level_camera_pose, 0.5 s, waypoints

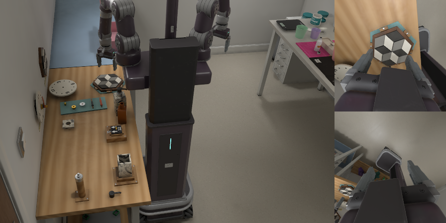R 351 1060 1866, 0 100 0, 85 0 -52, 94. L -312 1221 1855, 0 100 0, 95 0 -32, 94. Base. Camera 1336, 3 64 76, 100 -5 0
R588765717500600500585500448094 L422805714500600500595500468094 B500500500

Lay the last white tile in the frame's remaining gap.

L425788709501600500595499468094
